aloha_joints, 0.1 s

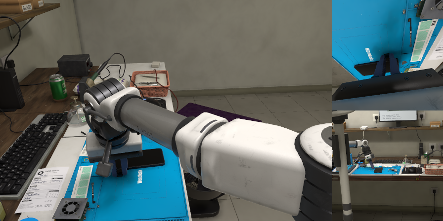R joints 64 86 93 42 81 71 -147, 251 -736 21, -22 -19 -96, 68 -73 -1, 13. Torso joints 476. Camera 601 -378 432, -75 -48 -46, -53 85 -2
[1.115, 1.507, 1.624, 0.736, 1.405, 1.238, -2.568, 0.11, 0.476]

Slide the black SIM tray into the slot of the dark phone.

[1.126, 1.505, 1.622, 0.719, 1.404, 1.238, -2.562, 0.09, 0.476]
